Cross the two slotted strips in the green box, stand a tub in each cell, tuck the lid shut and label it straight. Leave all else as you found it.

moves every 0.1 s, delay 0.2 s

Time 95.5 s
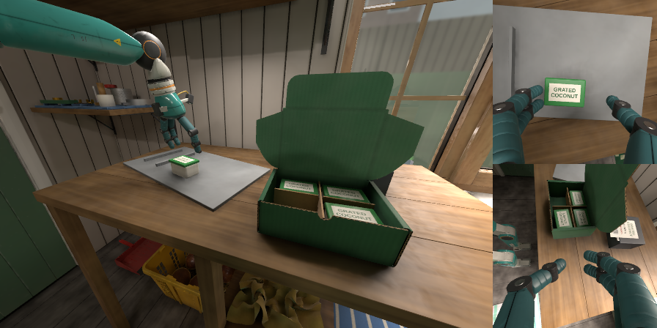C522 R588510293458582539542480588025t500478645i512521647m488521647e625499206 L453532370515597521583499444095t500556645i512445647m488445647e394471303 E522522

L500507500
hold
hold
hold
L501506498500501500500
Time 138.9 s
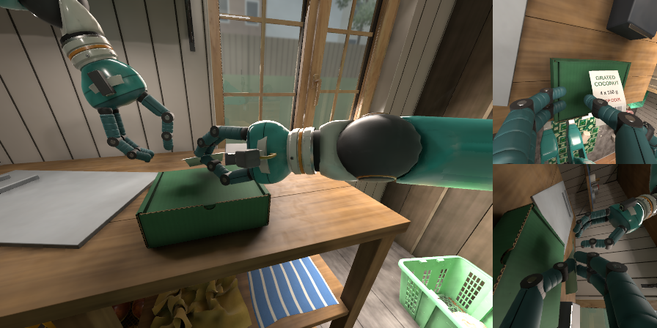C523 R481524317411518542491403523000t500494644i512507646m488506646e607512278 L456523326536593508590463525026t500522645i512479647m488480646e390455263 E489523

R501509498492502501500 L518506507
R501510498490501499500 L527508510501500499500
R501509497490500498500 L532509512
R501509497490500498500 L532509512
R501506498492500498500 L527507510501500500500
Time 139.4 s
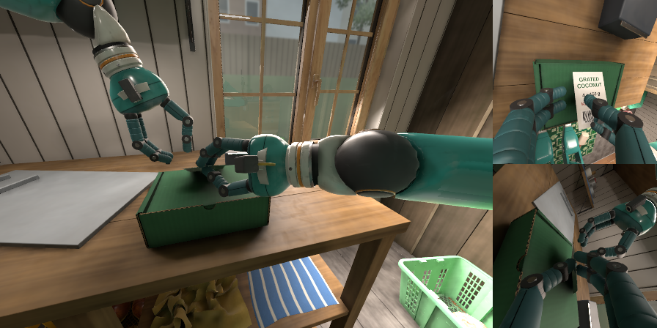C523 R482529317412520543496407536000t500494644i512507646m488506646e607516275 L464525329537593508589462524026t500522645i512479647m488480646e396457268 E489523

R500505498494500498500 L519505507
L510502504
L503501502501500500500
L500500500
hold
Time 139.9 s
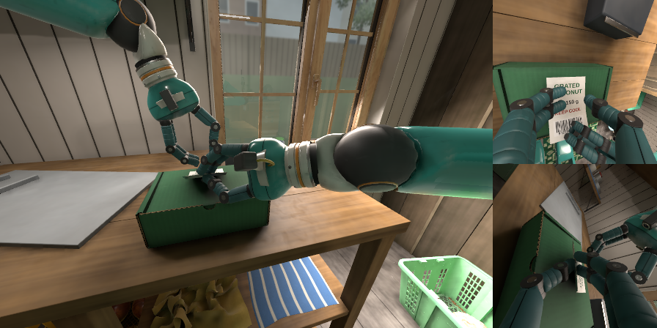C523 R482532316413528540493412548000t500494644i512507646m488506646e607513278 L476528334537592509589462524026t500522645i512479647m488480646e405460274 E489523

Rt500511495m500490495 L500500500
L501502500
R501500500500499500500 L503503500
L504504500
L505504501
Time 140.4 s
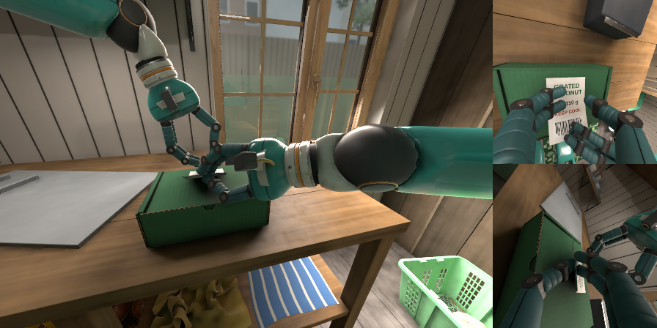C523 R482532316413528540493412548000t500494644i512507646m488506646e607513278 L476528334537592510589462524026t500522645i512479647m488480646e405460274 E489523

L504504501501500499500
L504504500
L503504500e503498501
R500500500500499500500 L504504500e504498502
L504504501
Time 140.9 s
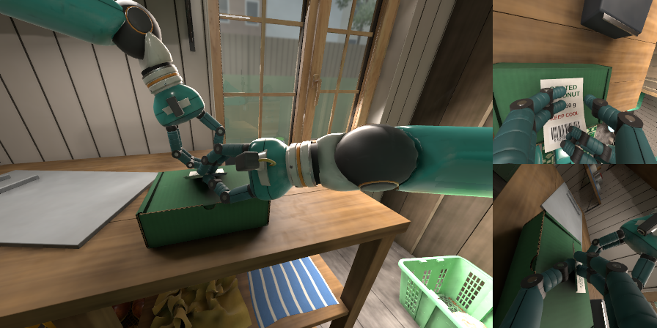C523 R482532316412528539493412548000t500494644i512507646m488506646e607512278 L479531334538592511589461523026t500522645i512479647m488480646e406462275 E489523

L503506500
L503504501501499500500
L502505500
L501505500
L500505500
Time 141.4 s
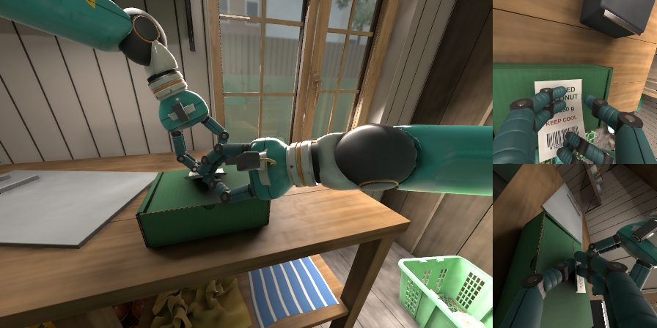C523 R482532315412528538492412547000t500494644i512507646m488506646e607511278 L481533335538592512589461524026t500522645i512479647m488480646e408462276 E489523

L500505500
L500506500
L500506500
R500500500 L500500500
L500499500i500497501m500498501
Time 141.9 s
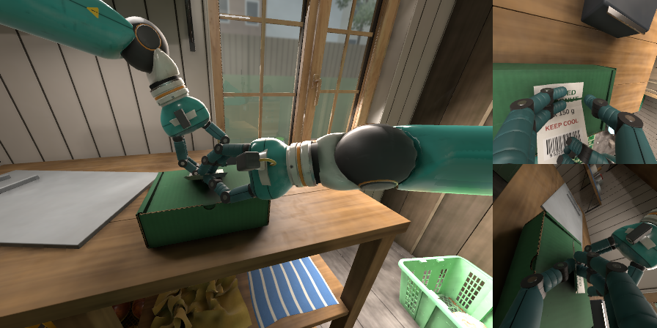C523 R482532316412528538492412547000t500494644i512507646m488506646e607511278 L481535335538592512589460524025t500522645i512481646m488480646e408463276 E489523

hold
Li500497501
Lm500499500
hold
Rt500508496i500492497m500493497
R500499501t500503499i500497499m500497499 L499502500
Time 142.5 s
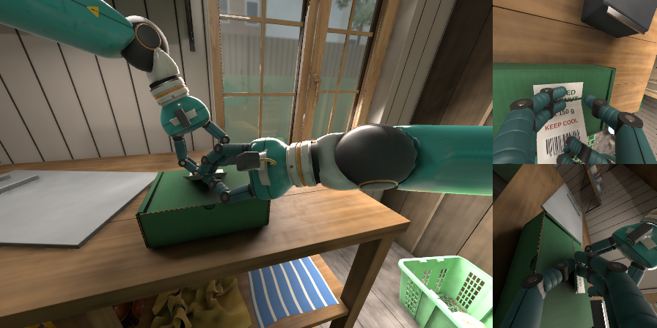C523 R482532316412528538492412547000t500494644i512507646m488506646e607511278 L481535335538592512589461524026t500522645i512480647m488479647e408463276 E489523

R500498501t500499500i500501500m500501500 L499504500i500497500
R500498501t500498500i500502500m500502500 L500506500
R500498501t500497500i500503500m500503500 L500507500i500496501
R500497502t500496500i500505500m500505500 L501508500i500495502
Rt500491500i500507500m500508500 L501509500i500494502
R500499500t500490500i500507500 Li500493503m500496502
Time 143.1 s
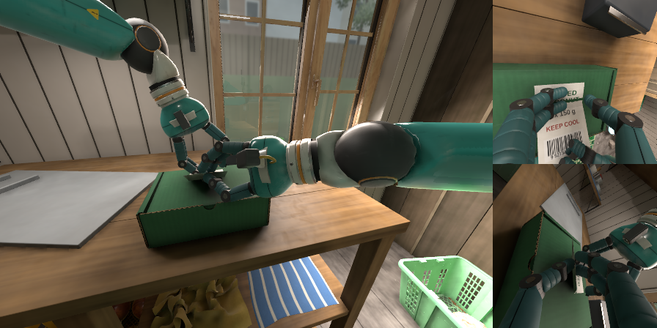C523 R482531316412528538492412547000t500491645i512509646m488508646e608511279 L480536335538592512589461524024t500522645i512481645m488481645e408463276 E489523

R500500498t500490501m500505501 Li500492503
R500499497t500493501 Li500491504m500495503
R500499495 Lm500494503
R500499494m500501500 Li500490504m500493503
R500498493 Li500489504m500493503
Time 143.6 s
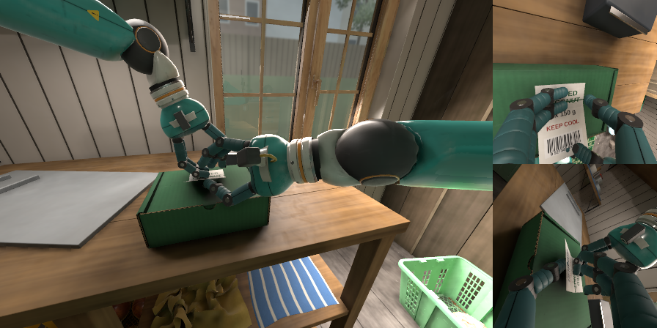C523 R482531316412529539492412547019t500480645i512516646m488516646e608510279 L480536335537592512589461524023t500522645i512482645m488482645e408464276 E489523

R501498492t500502500 Lm500492503
R501498490 Li500488505m500492504
R501498489t500504499 Lm500491504
R501497488t500504498 Li500488505
R501497491t500504498 Li500487504m500490503
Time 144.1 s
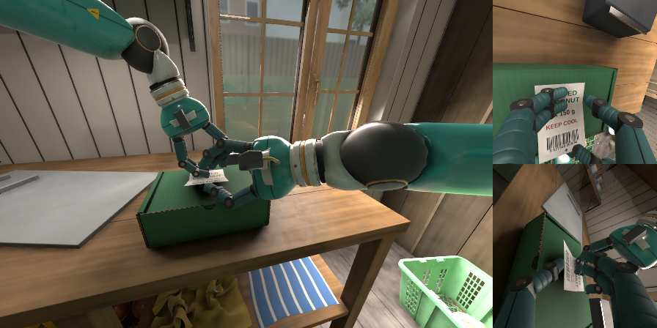C523 R483531314413529539492412547022t500477647i512517646m488517647e608512277 L481536335537592512589461524024t500522645i512481645m488481646e408463276 E489523

Rt500504498 Li500486504
Rt500504499 Li500485504m500489503
Rt500504499 Li500484504m500488503
Rt500504499
Li500483504m500487503
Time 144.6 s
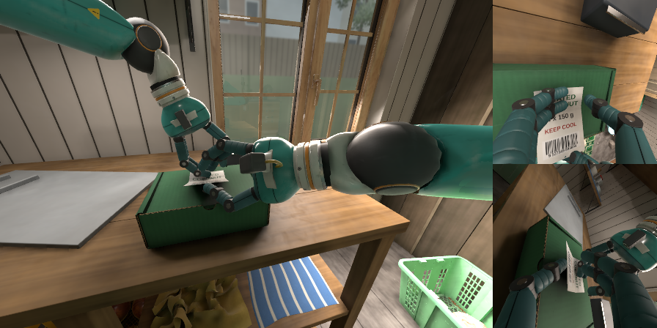C523 R484531312412528539492412547019t500481646i512517646m488517647e609512276 L481535335538592512589460524023t500522645i512482646m488482646e408463276 E489523

Li500483504
L498511500i500482504m500487503
L498512500m500486503
L498513500i500481504
R500500498t500501499 Lm500486503
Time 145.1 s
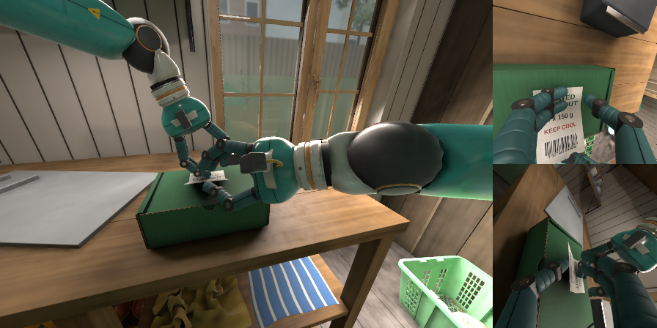C523 R483531312412528539492412547017t500483645i512517646m488517647e609512276 L481535335538592512589460524024t500522645i512481646m488481646e408463276 E489523

R500500497
R500500497 Li500480503m500485503
R501499496t500501499
R501500496t500499500 Li500479503
R501501498 Lm500485503
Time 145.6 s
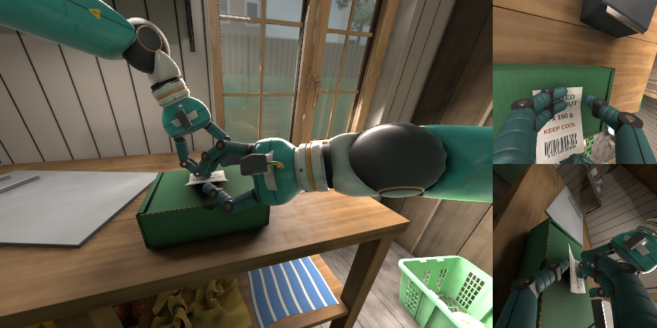C523 R483531310412528538493412547016t500483645i512517646m488517647e609513276 L481535335538592513589460523025t500522645i512481646m488480646e408463276 E489523

R500501499 Lm500485503
R500501499 Li500479504
hold
Lm500485504
hold
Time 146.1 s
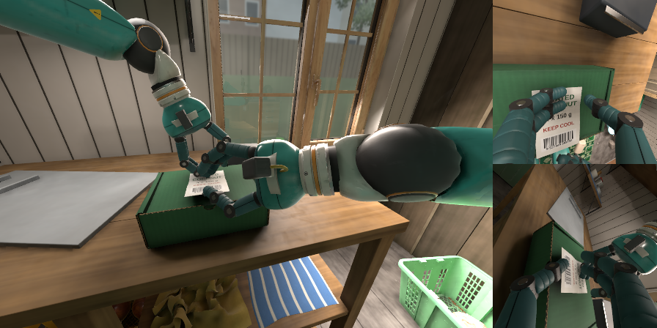C523 R484531309412528538493412547018t500482645i512517646m488517647e610513275 L481535335538592513589460523026t500522645i512480646m488479646e409464276 E489523

hold
Li500478504m500484504
hold
R499501502
R499501503 Li500478505
hold
Lm500484504
hold
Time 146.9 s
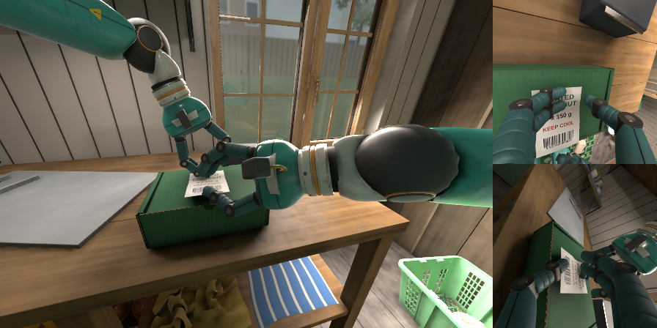C523 R484531309412528538493412547018t500482645i512517646m488517647e610513275 L481535335538592513589460523026t500522645i512479646m488479646e409464277 E489523

R500501501
R501501497
R504499493499500499500 Li500478504
R516490495492500498500 Lm500485504
R529480500484501497500t500495500i500505500m500505500
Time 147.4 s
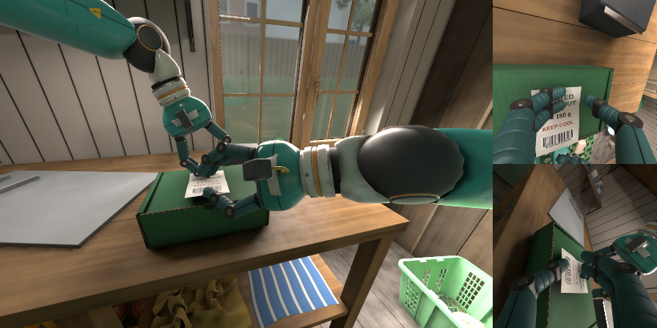C523 R484531308412528538492412548018t500482645i512517646m488517647e610513274 L482535335538592513589460523026t500522645i512479647m488479647e409463276 E489523

R535476506478506496500t500487500i500514500m500513500 L496512499
R534477508474511496500t500480500i500520500m500520500e522439506 L496510499
R526482508476514497500e513456503 L495508499
R518488507480516498500t500490500i500510500e506476501 L495507499m500486503
R514491507480518498500 L496505499i500480503m500487502
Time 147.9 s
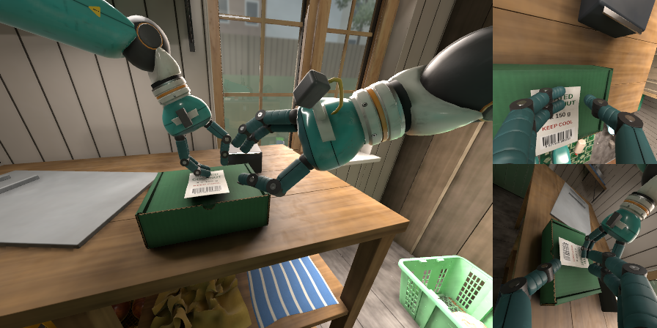C523 R500521309418546535495434575047t500467645i512531646m488531647e621490277 L482534335538592513589460523027t500522645i512478647m488478648e408463276 E489523

R513491508480521498500m500502500 L496504499i500482502
R512492507480523498500 Li500484502m500491501
R512493507480524498500 Li500487501m500494500
R513493507481525499500 L498506499i500489501m500496500
R513493508482526500500 Li500490501m500498500
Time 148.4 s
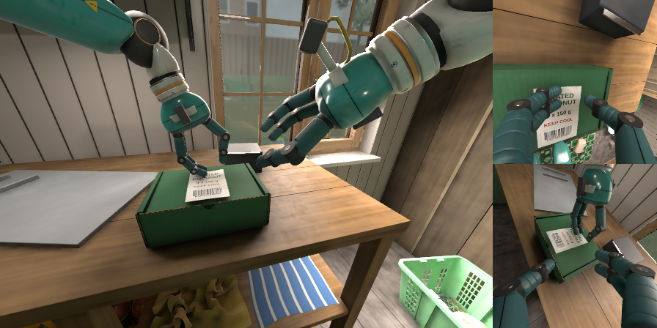C523 R509516312435563542526466590060t500461645i512538646m488538647e622482279 L481533335538592512589460523033t500522645i512472649m488472649e408462276 E489523

R513492508484527500500 Li500492501m500499500
R513492508485527500500e487494513 Li500493501m500501500
R512493507486528500500e485494515 Li500494501m500502500
R513494507487529500500 Li500495500m500503499
R513494508488530500500 Li500496500m500504499
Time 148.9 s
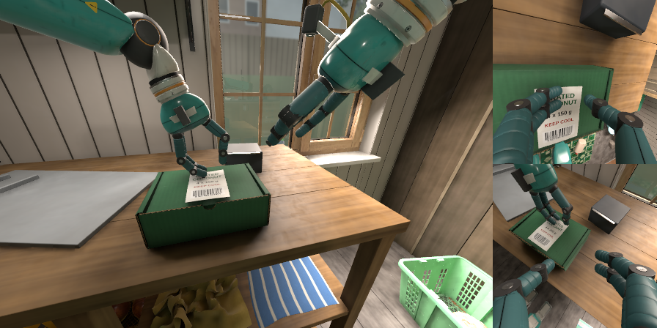C523 R516512317457577547567493574060t500461645i512538646m488538647e617480285 L481534335538592512589461523032t500522645i512473648m488473648e408463276 E489523

R512492508488529500500 Li500496501m500504499
R510494507490524499500 Li500497501m500504499
R507496505493517499500 Li500498501
R504499502497509500500 Li500499501
R501500501 Li500499501m500501500
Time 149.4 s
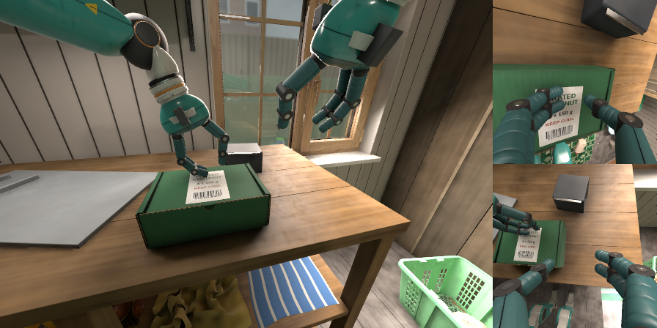C523 R523509320479586547593504536060t500461645i512538646m488538647e608478292 L480534335537592512589461524029t500522645i512475647m488477647e408463276 E489523

Li500500501
Li500500501
R500501500 Li500501501
hold
R501501499 Li500500501
hold
Li500499500
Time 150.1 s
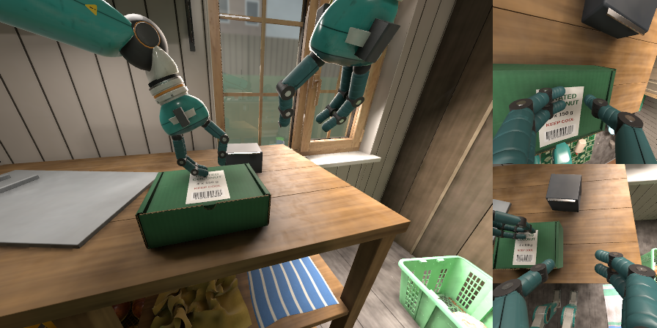C523 R524508321482587546596505528060t500461645i512538646m488538647e607478293 L480535335537592512589461524027t500522645i512478647m488479646e408463276 E489523

R500501500 Li500499500
Li500499500
Li500499500
L502501500
L504502501i500499500
L507501502
L510501503
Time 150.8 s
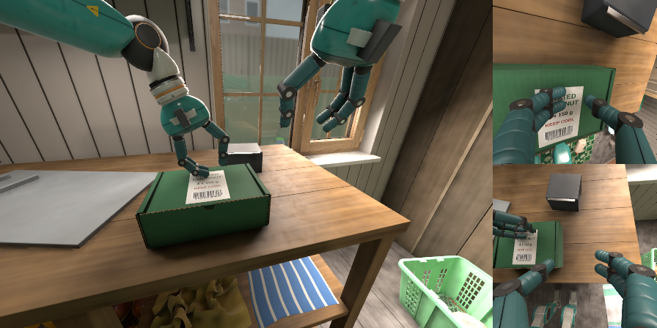C523 R524508320482587546596505528060t500461645i512538646m488538647e607478293 L481535335538592512589461524026t500522645i512479647m488479646e408463276 E489523

L511500501i500499501
L510499496
L508500490
L506501483
L506502479
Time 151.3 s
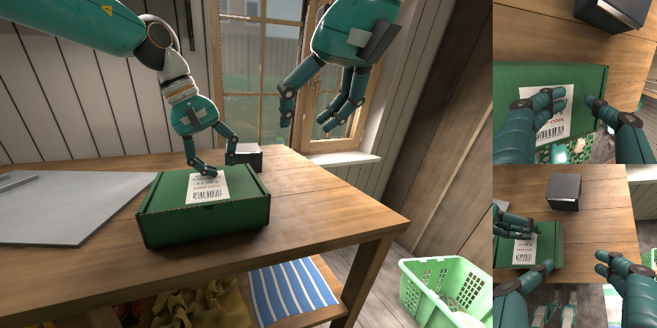C523 R524508320482587546596505528060t500461645i512538646m488538647e607478293 L486535334538592512589461524026t500522645i512479647m488479646e411463277 E489523

L506502478
L506502478i500499500
L506502479
L503502480
L498502482
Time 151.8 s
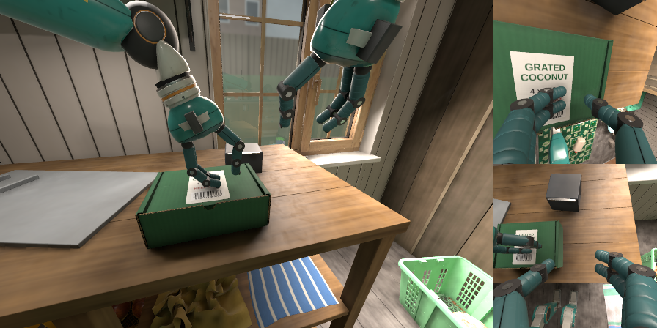C523 R524508320482587546596505528060t500461645i512538646m488538647e607478293 L489535323538592512589461524026t500522645i512479647m488479646e408460276 E489523

L492503487
L485504491
L481505495
L481506499i500496501m500498501
L485507506m500496501
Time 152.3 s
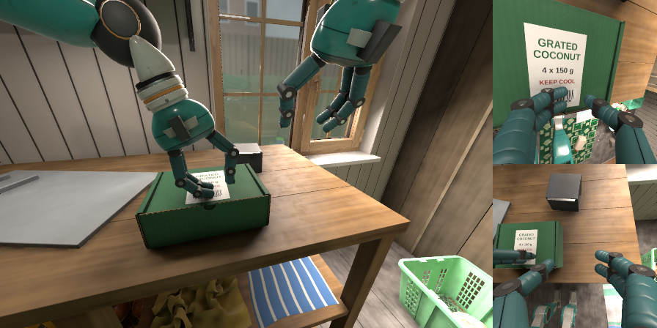C523 R524508320482587546596505528060t500461645i512538646m488538647e607478293 L485536316538592512589460524024t500522645i512482646m488481646e403459273 E489523

L489506515i500492502m500494502
L491505522i500490503m500492502
L492504524i500489503m500491503
L492504524i500488504m500490503
L493504524i500488504m500490503
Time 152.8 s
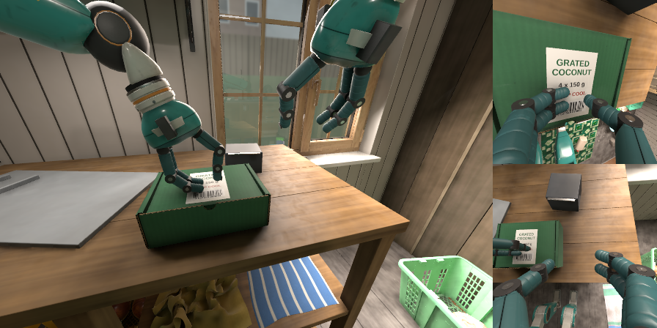C523 R524508320482587546596505528060t500461645i512538646m488538647e607478293 L480537321538592512589460524021t500522645i512484644m488484645e401461272 E489523

L493504522i500488504m500490503
L494504517i500487504m500490503
L495505511
L497506506i500487503m500491503
Lm500491503
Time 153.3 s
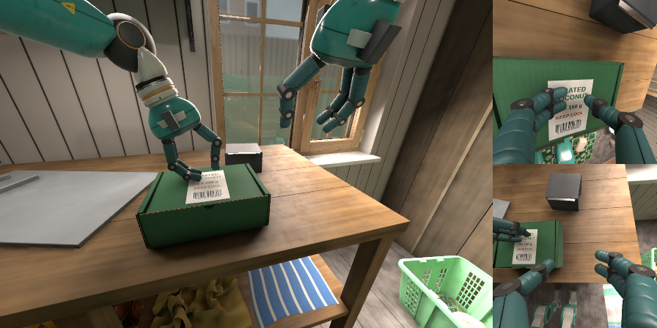C523 R524508320482587546596505528060t500461645i512538646m488538647e607478293 L477535332538592512589460524025t500522645i512481646m488480646e404463274 E489523

Li500487503
hold
L499499501
L498496502
L495490499501500501500t500509500i500480501m500484501
L491482494502500503500t500517500i500473498m500476498
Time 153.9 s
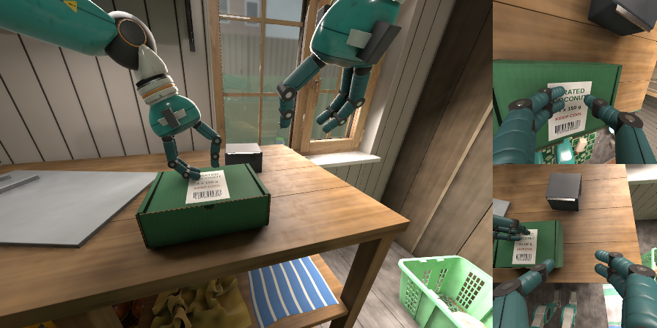C523 R524509320482587546596505528060t500461645i512538646m488538647e607478293 L477534332538592512589461524030t500522645i512475648m488475648e404463274 E489523

L485477485504500505500i500485498m500487498
L477480474506499508500i500499498m500498498
L471483468508498510500i500508499
L469483467509498510500m500504500
L469483467509499511500
